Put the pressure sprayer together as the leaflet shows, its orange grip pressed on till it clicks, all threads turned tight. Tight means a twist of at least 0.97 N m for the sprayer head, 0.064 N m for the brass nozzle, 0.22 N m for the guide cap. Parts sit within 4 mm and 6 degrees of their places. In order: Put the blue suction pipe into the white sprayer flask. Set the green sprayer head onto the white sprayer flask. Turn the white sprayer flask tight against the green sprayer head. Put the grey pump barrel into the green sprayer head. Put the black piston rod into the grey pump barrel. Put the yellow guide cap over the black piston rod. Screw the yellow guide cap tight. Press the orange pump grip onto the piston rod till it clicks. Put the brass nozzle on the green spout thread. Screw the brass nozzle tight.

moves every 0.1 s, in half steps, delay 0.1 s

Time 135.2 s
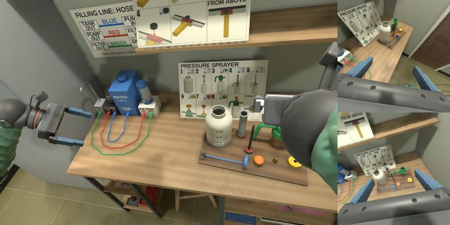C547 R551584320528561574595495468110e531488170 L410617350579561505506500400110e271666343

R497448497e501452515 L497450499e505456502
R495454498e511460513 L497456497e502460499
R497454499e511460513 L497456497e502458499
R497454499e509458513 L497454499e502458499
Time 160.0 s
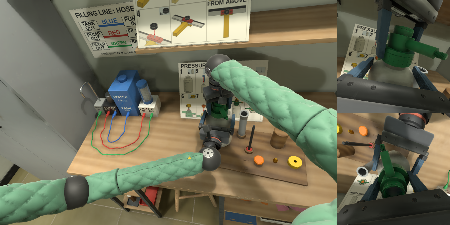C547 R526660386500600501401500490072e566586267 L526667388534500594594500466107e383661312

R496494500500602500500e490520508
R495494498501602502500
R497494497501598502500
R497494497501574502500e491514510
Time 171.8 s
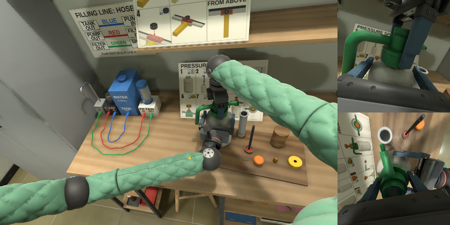C547 R526661386499600500501500400072e567582268 L526667388533500594594500467107e383661312

hold
R497496499500524500500e494502513
R497496499500566500500
R497494499500600500500
R497494499500612500500
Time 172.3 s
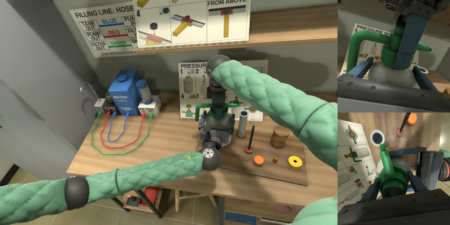C547 R526661386499600501471500404072e567581268 L526668388534500594594500466107e383662312

R497496499500610500500e490520508
R497496499500610500500
R496496500500612500500e491516510
R496496500500610500500
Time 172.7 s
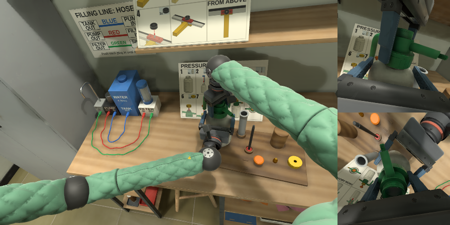C547 R526661386500600501411501454072e566585267 L526667388534500594594500466107e383661312

R497494499500612500500
R497494497500610500500e490520508 L497496499
R497496497501610502500
R497496497501608502500
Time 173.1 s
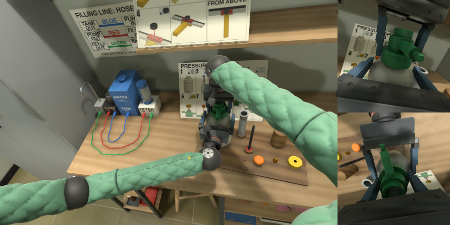C547 R526662386501600501405501532072e566588267 L526668388533500594594500467107e383662312

R497494499498594501500e489518511
R496494500498564501500
R496494500500534500500
R495494498500516500500
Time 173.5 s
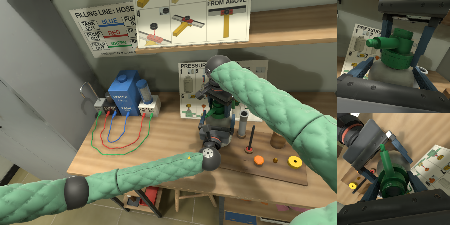C547 R526662386501600500438500578072e565590267 L526668388533500594594500467107e383662312

R497494497500506500500 L499496498500500500510
hold
R495494498500478500500 L497492499
R496494500500434500500 L497486499
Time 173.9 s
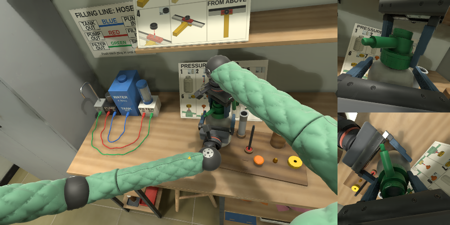C547 R526662386501600500440500580072e565591266 L526668388534500594594500466110e383662312

R497494499502402499500e499486513 L497486499
R497494499502390499500 L497490497
R497494497500388500500
R497494497500390500500e497490514
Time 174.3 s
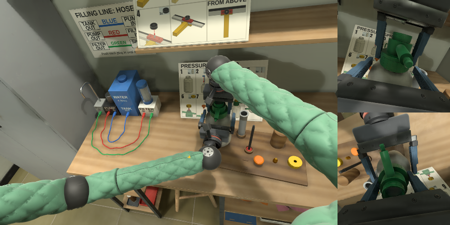C547 R526662386500600501403500523072e566588266 L526666388533500594594500467110e383661312

R497494499502392499500
R497494499502390499500
R496494500500390500500e496490517 L497496499
R496494500500388500500
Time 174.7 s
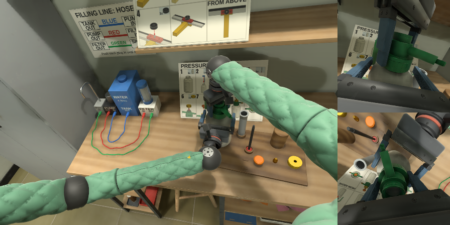C547 R526662386499600501416500446072e566585267 L526666388533500594594500467110e383661312

R496494500502390499500
R497494497502392499500e497492514
R497494497502410499500 L497498497
R497494499502440499500 L497504499
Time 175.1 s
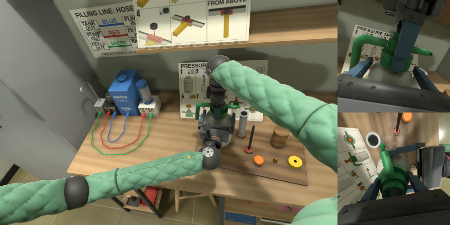C547 R526662386499600500479500402072e567582268 L526666388533500594594500467110e383661312

R497496497500468500500 L497506499
R497494499500484500500
L497498497
hold
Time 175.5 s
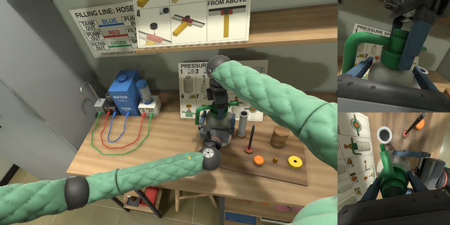C547 R526662386499600500501500400072e567581268 L526667388533500594594500467110e383662312

hold
hold
L497496499500500500480
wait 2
R497494497
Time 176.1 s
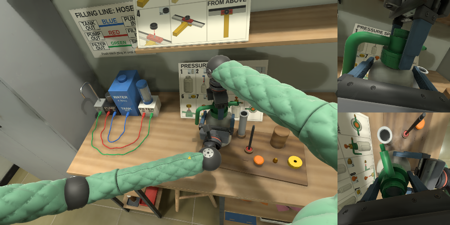C547 R526662386499600500501500400072e567581268 L526668388533501594594500467105e383662312

R497494497500522500500
R497494499500566500500e493510509
R497494499500598500500
R497494499500612500500
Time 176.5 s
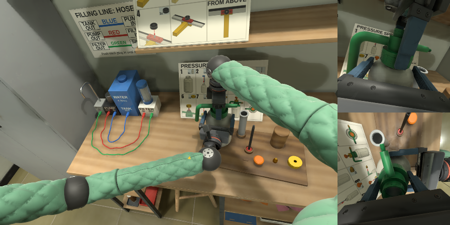C547 R526662386499600501471501404072e567582268 L526667388534500594594500466105e383662312

R496496500498610501500e491518510
R496494500498610501500
R497494499500612500500
R497494497500612500500
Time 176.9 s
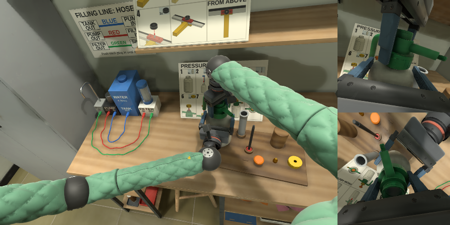C547 R526662386500600501411500454072e566584267 L526667388534501594594500466105e383662312

R497494497500610500500e490518508
R497494497498612501500
R497496497498612501500
R495496498500610500500e490520508
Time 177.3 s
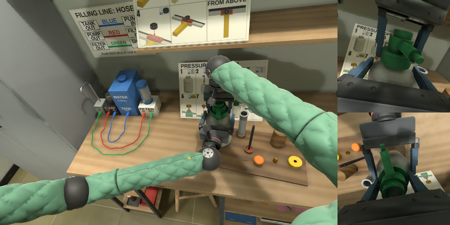C547 R526662386501600501405500532072e566588267 L526667388534501594594500466105e383661312

R496494500500594500500
R497494497501562502500
R497494497501532502500
R495494498500516500500
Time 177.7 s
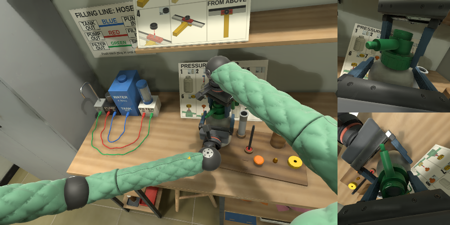C547 R526662386501600501437500578072e565591266 L526668388534500594594500466105e383662312

L497496499500500500510
R496494500500502500500
hold
hold
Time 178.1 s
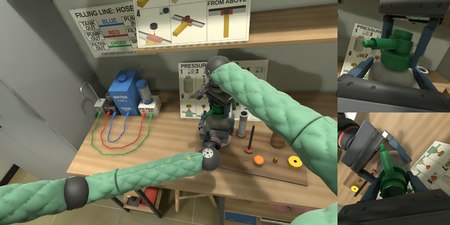C547 R526662386501600501441500581072e565591266 L526668388534500594594500466110e383662312

R497494497500476500500 L497492499
R497494497500434500500e498490511 L497486499
R497494499500400500500 L497484499
R497494499502392499500
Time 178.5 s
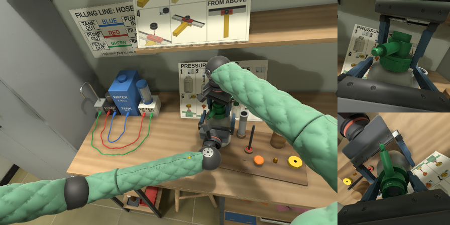C547 R526662386500600501420500560072e565590266 L526666388534500594594500466110e383661312

R497494499502390499500e498492511
R497494499499392498500
R496494500499390498500e498486516
R495494498500388500500
